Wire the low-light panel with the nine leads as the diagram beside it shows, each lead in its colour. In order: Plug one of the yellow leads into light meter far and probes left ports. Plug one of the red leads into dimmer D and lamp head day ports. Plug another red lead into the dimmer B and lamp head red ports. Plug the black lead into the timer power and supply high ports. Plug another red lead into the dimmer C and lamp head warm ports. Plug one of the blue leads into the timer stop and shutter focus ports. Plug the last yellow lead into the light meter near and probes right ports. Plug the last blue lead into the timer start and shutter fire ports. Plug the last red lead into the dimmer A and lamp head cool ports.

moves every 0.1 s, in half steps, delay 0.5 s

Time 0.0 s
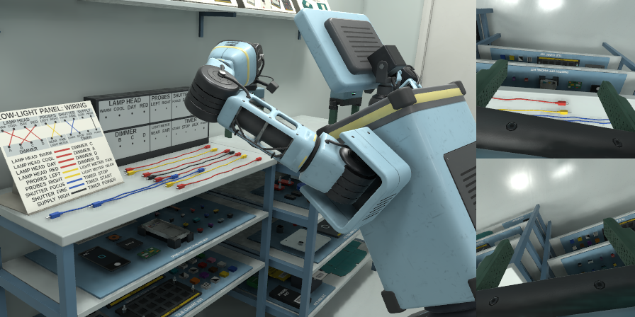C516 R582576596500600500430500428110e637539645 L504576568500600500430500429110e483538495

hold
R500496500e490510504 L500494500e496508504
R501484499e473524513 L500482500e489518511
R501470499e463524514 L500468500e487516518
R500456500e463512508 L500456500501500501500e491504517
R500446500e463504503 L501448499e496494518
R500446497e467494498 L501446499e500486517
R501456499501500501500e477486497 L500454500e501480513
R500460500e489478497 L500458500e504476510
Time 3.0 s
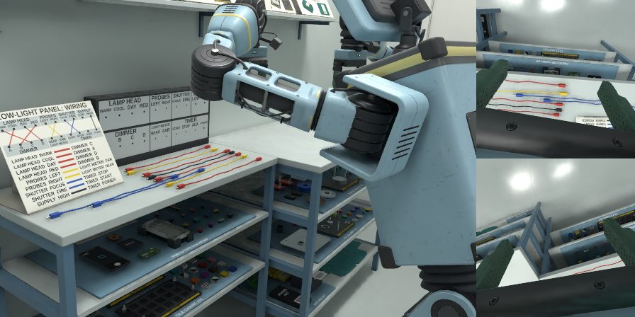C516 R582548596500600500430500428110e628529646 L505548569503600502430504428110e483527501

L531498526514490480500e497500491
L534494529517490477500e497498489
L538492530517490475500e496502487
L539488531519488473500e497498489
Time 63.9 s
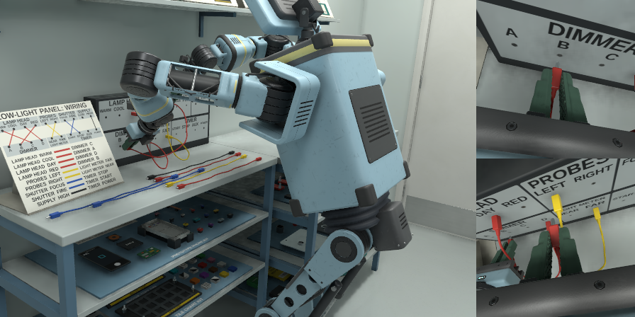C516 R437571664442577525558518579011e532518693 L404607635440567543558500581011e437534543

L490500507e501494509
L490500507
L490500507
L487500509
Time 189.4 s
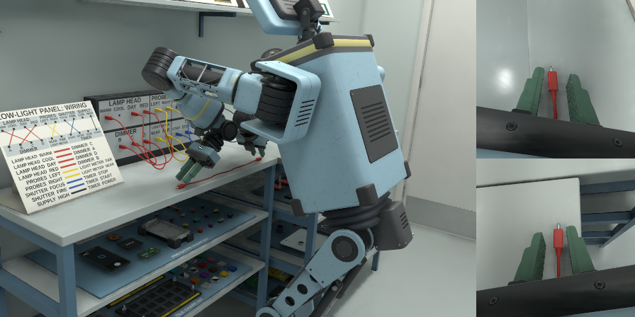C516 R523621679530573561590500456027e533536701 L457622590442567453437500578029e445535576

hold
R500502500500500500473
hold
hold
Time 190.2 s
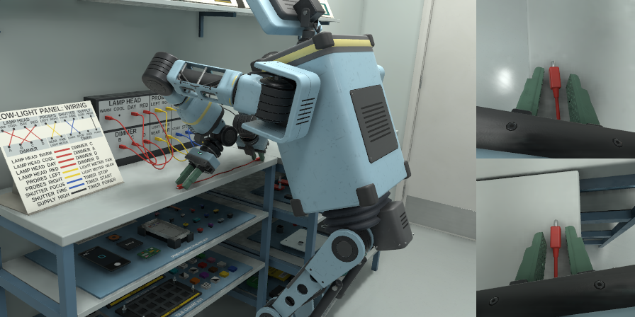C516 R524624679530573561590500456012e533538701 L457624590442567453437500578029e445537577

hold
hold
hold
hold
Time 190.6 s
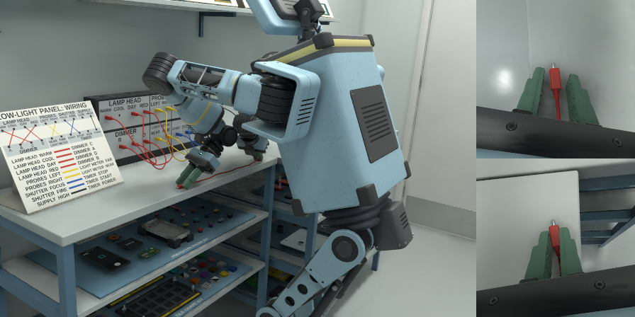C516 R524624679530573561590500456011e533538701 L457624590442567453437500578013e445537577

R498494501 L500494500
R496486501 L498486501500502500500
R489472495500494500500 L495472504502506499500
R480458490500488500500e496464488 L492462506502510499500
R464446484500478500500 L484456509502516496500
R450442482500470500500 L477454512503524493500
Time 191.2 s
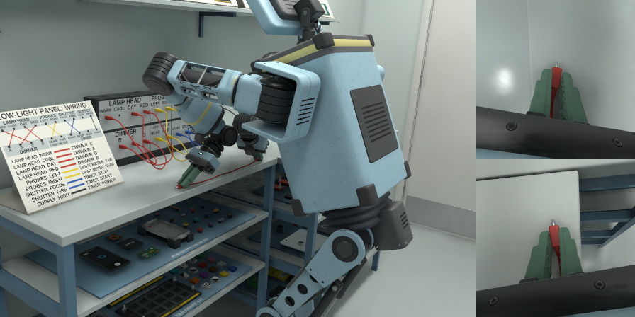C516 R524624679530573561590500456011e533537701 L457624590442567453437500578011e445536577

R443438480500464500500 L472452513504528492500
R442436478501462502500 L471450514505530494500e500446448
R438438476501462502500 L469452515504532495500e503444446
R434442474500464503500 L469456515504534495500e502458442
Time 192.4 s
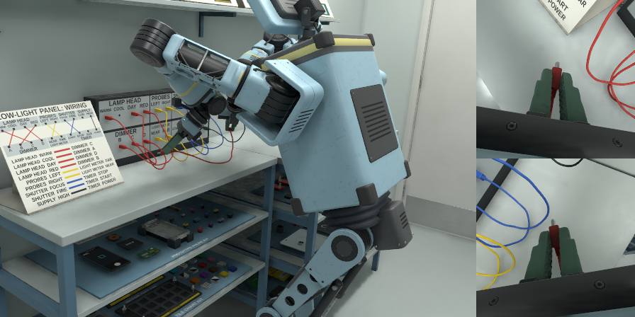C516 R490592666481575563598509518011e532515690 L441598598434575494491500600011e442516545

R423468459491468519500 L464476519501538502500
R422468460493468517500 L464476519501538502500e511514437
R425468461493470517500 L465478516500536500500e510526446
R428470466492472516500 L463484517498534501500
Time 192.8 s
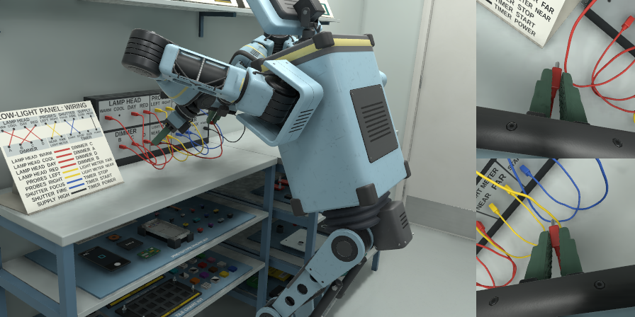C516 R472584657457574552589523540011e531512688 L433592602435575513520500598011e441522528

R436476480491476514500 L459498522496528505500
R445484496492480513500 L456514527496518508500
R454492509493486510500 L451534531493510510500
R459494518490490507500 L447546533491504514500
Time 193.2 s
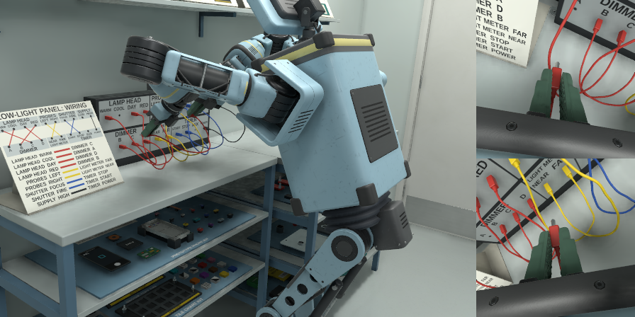C516 R455577648437570535573536558011e530513688 L425586606441574531546500589011e444525515

R461496521490492507500e509512519 L448550533492500516500
R463496520490492507500 L448548533492500516500
R463494520493492507500 L448548533491500514500e486516562
R464494519493492507500 L449546532491500514500e489516563
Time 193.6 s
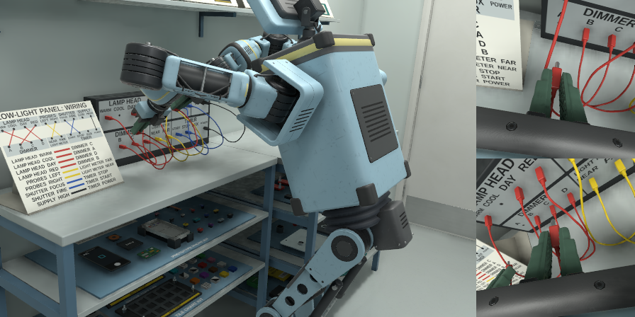C516 R442573646427565521560546566011e530516690 L415589612442573537559506580011e443528517

R471498514494492505500 L457538526494502512500
R480498510495494504500 L469530518496502508500e494528529
R489496505 L484514509498500504500e497522512
R498500501498500501500 L497504502500500503500e499508506
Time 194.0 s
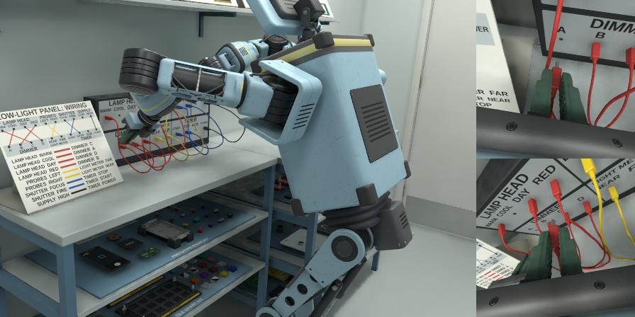C516 R433572650423562512553553566011e531520693 L403600619434568532558519579011e439532531

hold
hold
hold
hold
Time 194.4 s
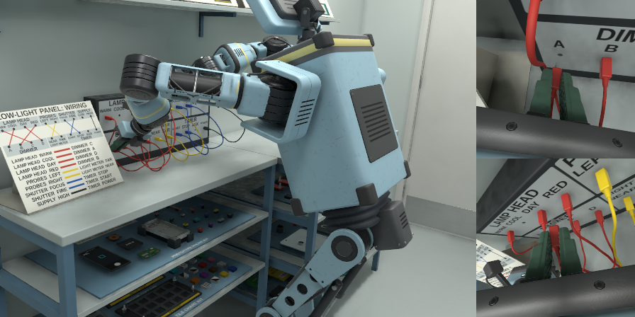C516 R428571652420560506548557566011e532522694 L396607624431565530558525578011e437536538

L500500500
hold
L498500501
L495502504
L494502505
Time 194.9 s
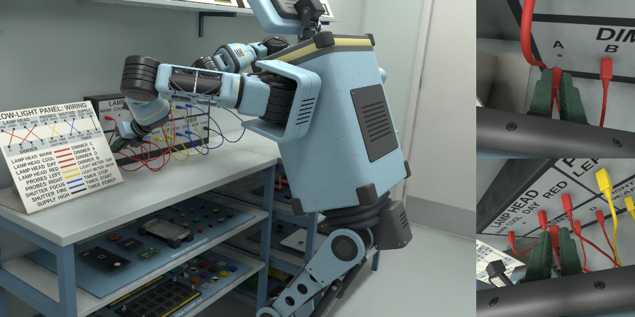C516 R429571652420560506548558566011e532522695 L396607624430565530557526578011e437536538

L493502507
L491500509
L490500507
L492500506
L490500507
L487500509
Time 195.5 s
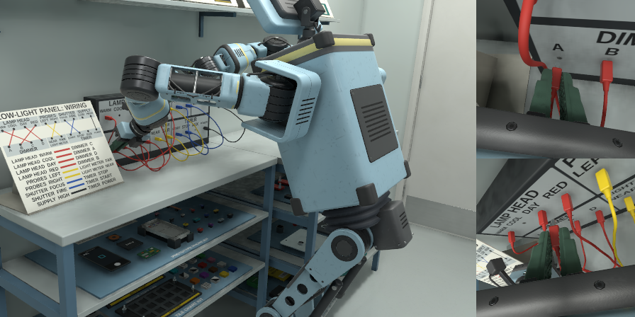C516 R429571652420560506548558566011e532522695 L395607625430565530557526578011e437537539

L484502509
L483502510
L479502512
L478502514
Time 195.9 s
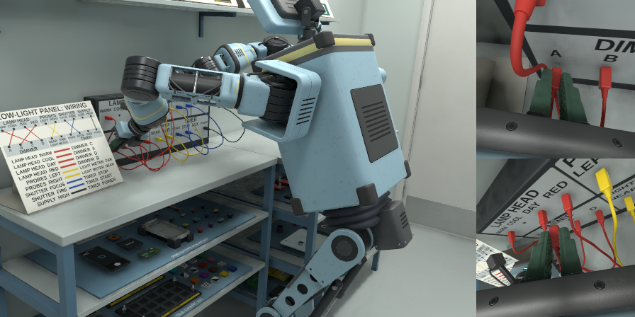C516 R429571652420560506548558566011e532522695 L393607626430565530557525578011e437537540

L478500514
L475502516
L495504504500500500500
L495502504501500502500
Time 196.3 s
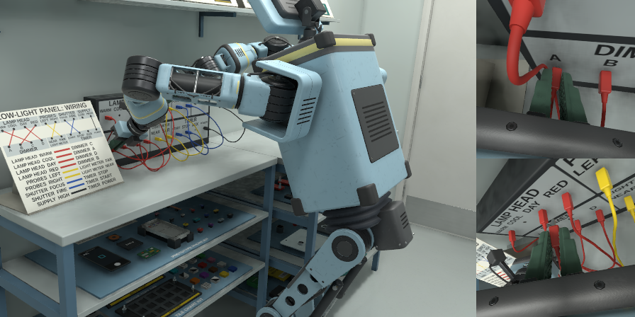C516 R429571652420560506548558566011e532522695 L392607627430565530557526578011e437537542

hold
hold
hold
hold
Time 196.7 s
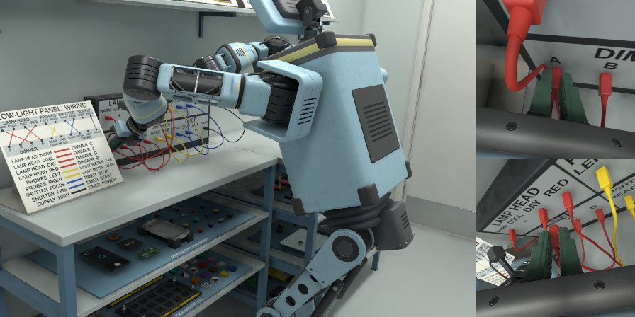C516 R429571652420560506548558566011e532522695 L392607627431566529557526578011e437537542

L495502504
L497502502
L498502501501500502500
hold
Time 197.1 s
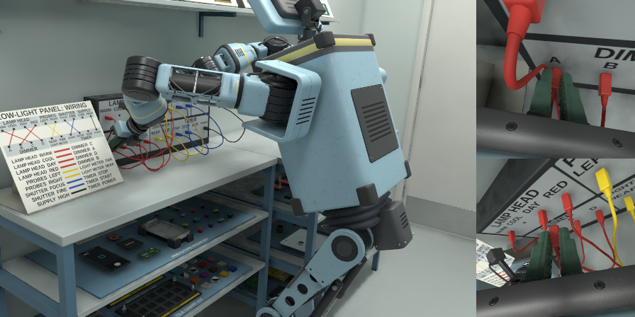C516 R429571652420560506548558566011e532522695 L392607627430566529557526578011e437537542

hold
hold
L498500501500500500510
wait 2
L498500501
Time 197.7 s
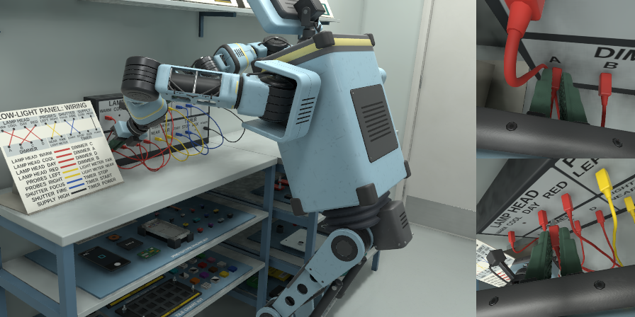C516 R429571652420560506548558566011e532522695 L392607627430565530557526578011e437537541

L500500500
L508494497
L517486493
L531472488
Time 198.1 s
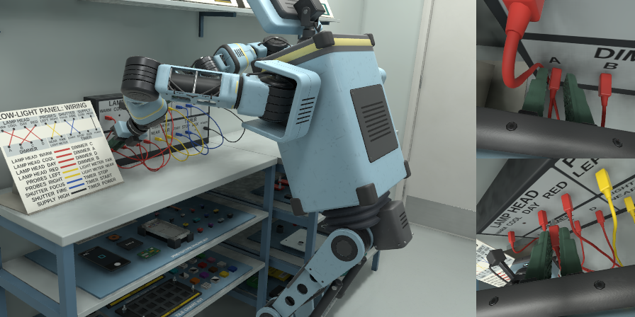C516 R429571652420560506548558566011e532522695 L392607627430565530557526578021e437537541

L541462482
L546456481
L549456479
L549456479
R499502498 L551454478502498499500
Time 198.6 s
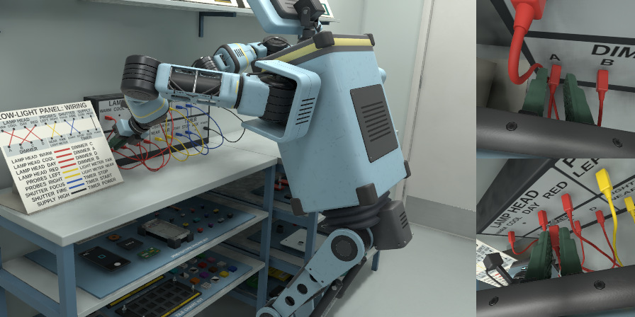C516 R428571652420560506548558566011e532522695 L396604625430565530557526578021e437535539

R491504487497500502500 L550454474505492496500e508474477
R479506471492500506500 L548452468508486494500e511472475
R461512447487500509500 L545452460511478492500
R448520429482500513500 L544454455512472489500
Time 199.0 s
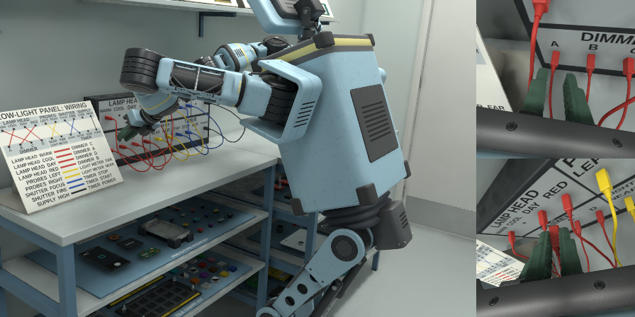C516 R429571652420560506548558566011e532522695 L406594621430565530557526578021e439530532

R442516424480500517500 L543452454516468488500
R443520432482500516500 L543454454516466488500
R451520459487498512500 L541456458515468489500
R458518486490498507500 L537460463512474489500
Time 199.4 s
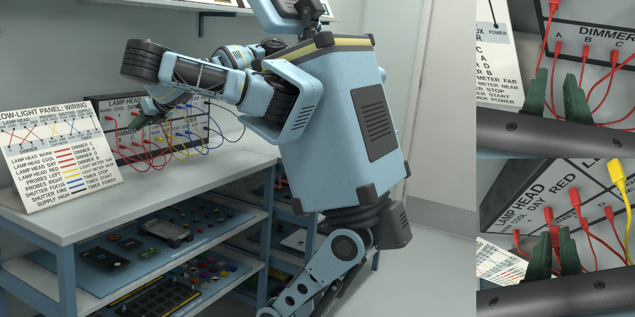C516 R424573646418557503546563562011e527527691 L417583614429566527549519585021e441525526

R466516507495500504500 L526474474507482493500
R473512514 L512486486505488496500
R482510513 L504494495
R490504507
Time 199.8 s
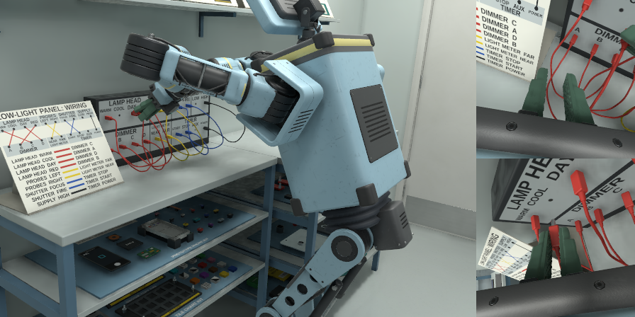C516 R411577632413548496539575553011e519538681 L427573603430569518529505596021e443521521

R497502502
hold
hold
hold
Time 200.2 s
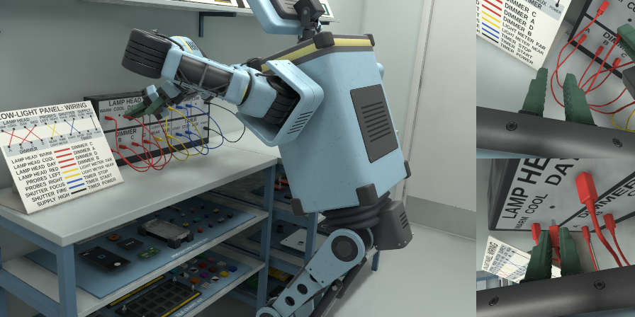C516 R405580634412547495538577552011e518541678 L430569600431570514520500598021e444520519

R498500501
R498500504
R495500506e500492497
R493500507
R493498507
R491500509
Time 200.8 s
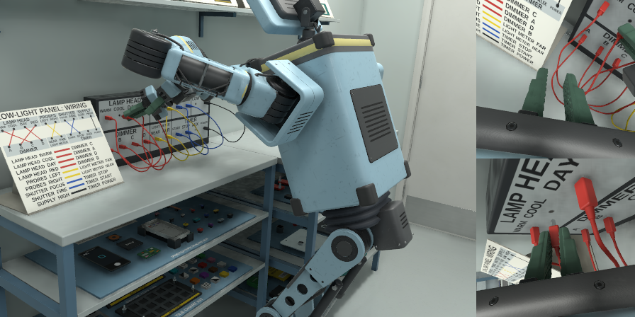C516 R405580635412547495538577552011e517542677 L430568600431571514520500598021e444520519

R490498507
R491500509
R490500510 L500500500
R487500512
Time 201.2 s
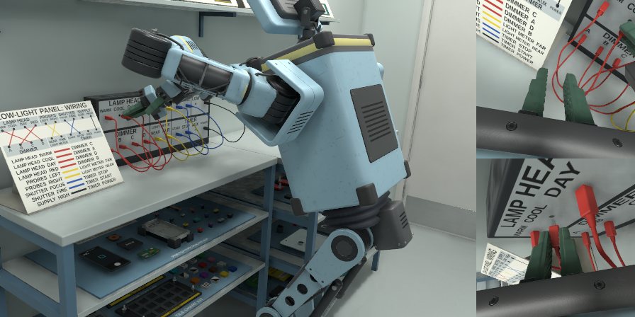C516 R403580636412547495538577552011e517541677 L430569600431571514520500598021e444520519

R485500513
R483500515
R480500517
R479500518
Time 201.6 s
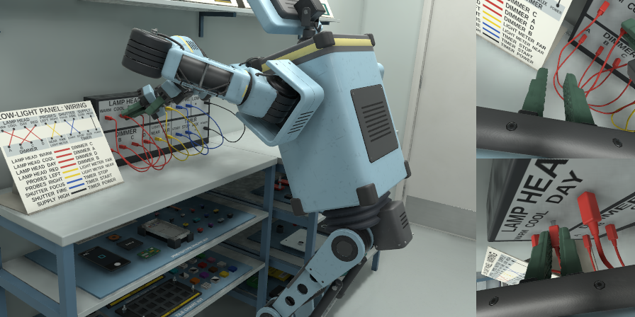C516 R402580637412547494538577552011e517541676 L431568600431570514520500598021e444520519

R480500520
R476500522
R475500523
R495504504500502500500
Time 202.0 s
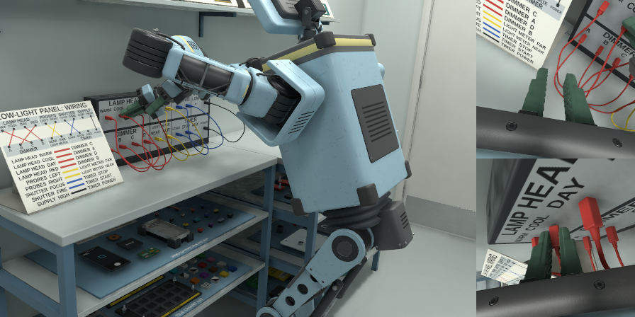C516 R401580638412548494538577552011e516541675 L431568599430570514520500598021e444520519

R495502504501502502500
hold
hold
hold
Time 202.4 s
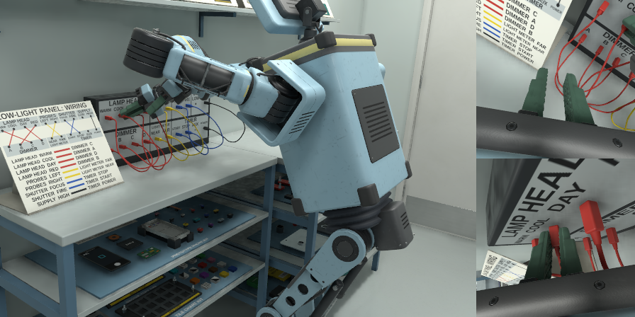C516 R401580638413548493538577552011e516541674 L431568599430570514520500598021e444520519

hold
R498502501500500500500
hold
hold
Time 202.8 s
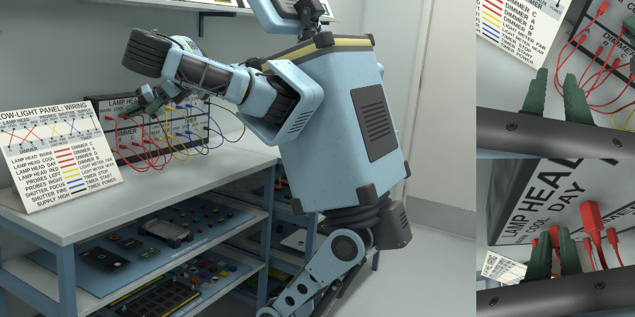C516 R401580638412548493538577552011e516541675 L431568600431570514520500598021e444520519

hold
R500500500
hold
hold
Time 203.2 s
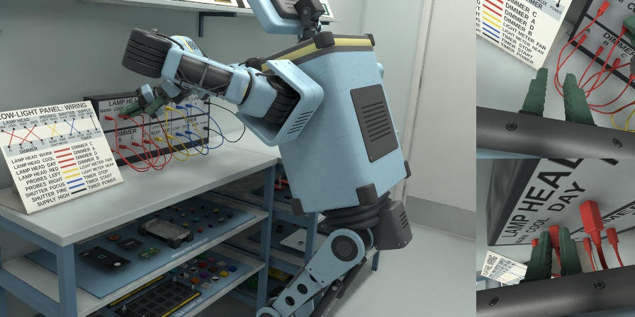C516 R401580638412548493538577552011e516541675 L430568600431571514520500598021e444520519

hold
R500500500500500500510
hold
hold
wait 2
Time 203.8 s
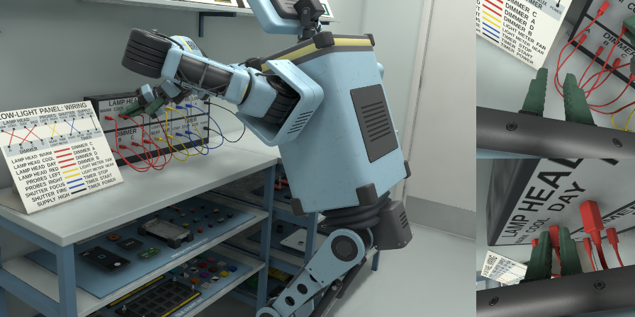C516 R401580638412548493538577552011e516541675 L430569600431571514520500598021e444520519

R505496504
R514490505501502502500
R530482508
R547474508
R562472514503502498500
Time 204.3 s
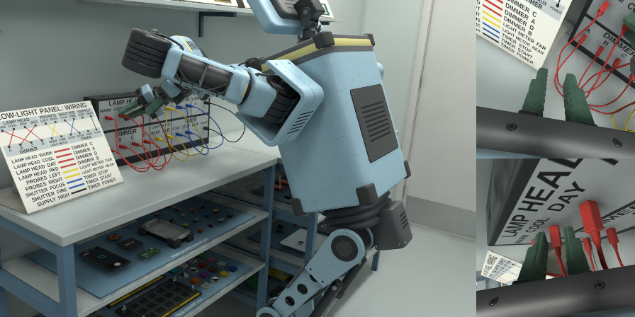C516 R401580638412548493538577552021e517541675 L430568600431571514520500598021e444520519

R571478523508502494500
R577484538512502489500
R585490552514504485500e549450554
R591494560518506484500e554446550
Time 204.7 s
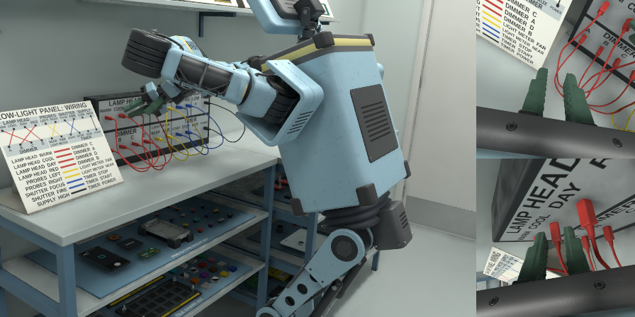C516 R407576639412547494538577552021e520538682 L430569600431571514520500598021e444520519

R593496563520506483500e557444545
R591496565520504480500e559452544
R593496566520504480500e563456539
R593496566520506480500e562454531
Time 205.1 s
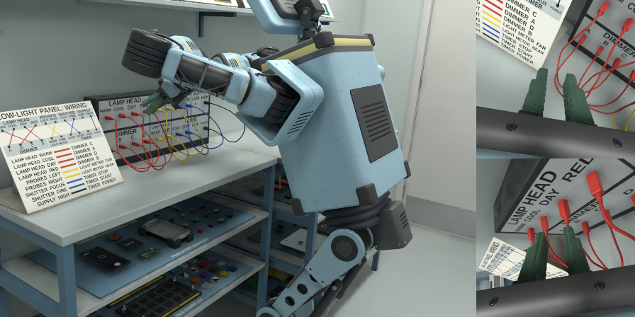C516 R425572647415553501544569557021e529529694 L430569600431571514520500598021e444520519

R594496565520506480500
R594494565519506481500
R594494565519506481500
R593494566520506480500
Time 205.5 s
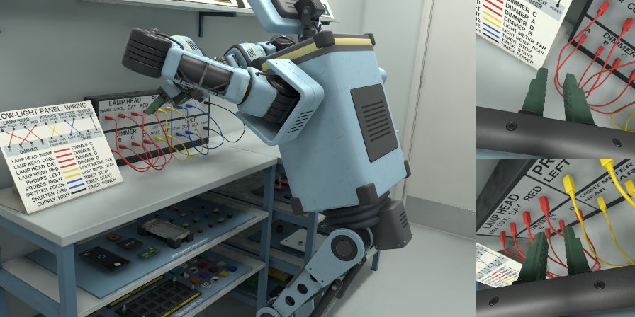C516 R445571661423562512554554565021e543518704 L430569600431571514520500598021e444519519

R593494566520506480500e572470517
R594494565520506480500
R594492565519506481500
R593492563519506481500e578514530
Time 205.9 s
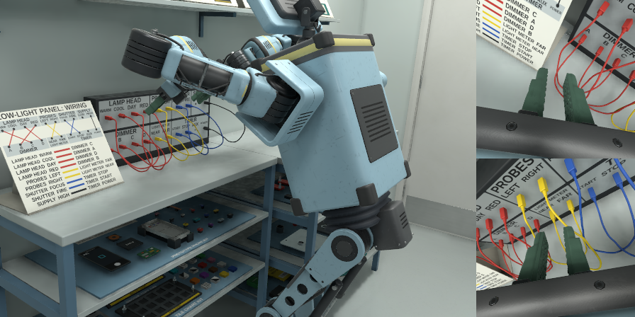C516 R463569673431568523562539569021e554512710 L430568600431571514520500598021e444520519

R590494563519506481500e573528529
R573496553515504484500e559532524
R551496537512504489500
R530498520507502493500
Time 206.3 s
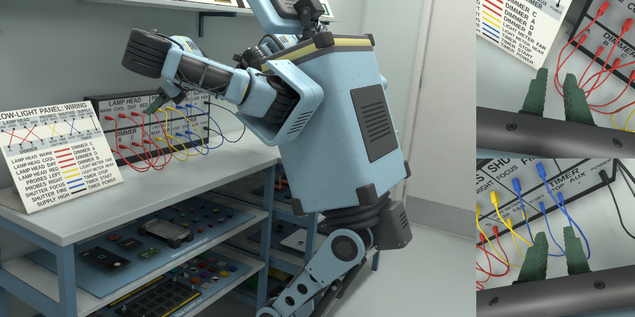C516 R487567689443573538569517571021e575507715 L430569600431571514520500598021e444520519

hold
hold
hold
hold
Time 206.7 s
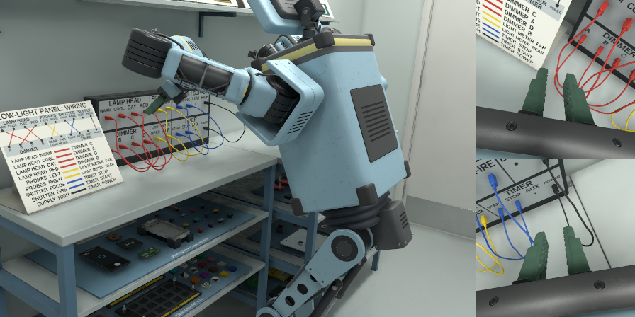C516 R503566700451573548572502570021e588513721 L431568600431571514520500598021e444520519

hold
hold
hold
hold
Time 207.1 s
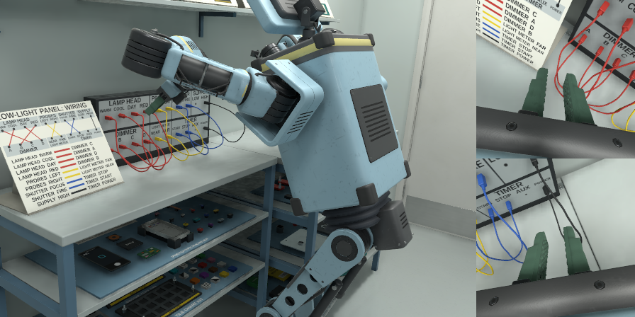C516 R504566701453573549572500570021e589513721 L430569600431571514520500598021e444520519

hold
hold
hold
hold
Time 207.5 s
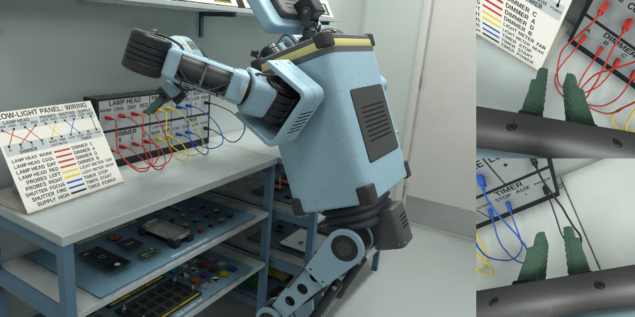C516 R504566701453573549572500570021e589513721 L430569600431571514520500598021e444520519

hold
hold
hold
hold
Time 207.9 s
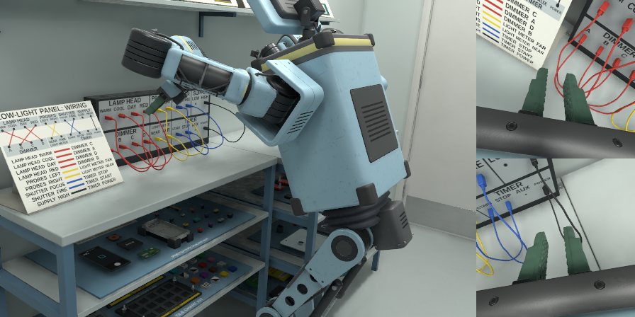C516 R504566701453573549572500570021e589513721 L430569600431571514520500598021e444520519

done
